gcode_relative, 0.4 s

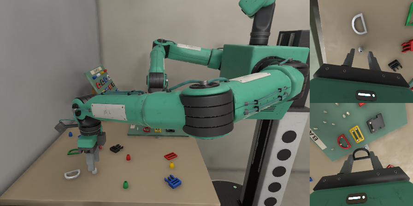R 490 48 72, 0 0 -100, -95 31 0, 49. L 701 307 41, 0 0 -100, 0 -100 0, 39. Base. Camera 493 850 453, 0 -95 -33, -100 -1 2

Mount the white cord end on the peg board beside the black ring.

T1 G91 G1 X10.2 Y-36.4 Z1.0 A0.1 B0.0 C31.1 S39.3
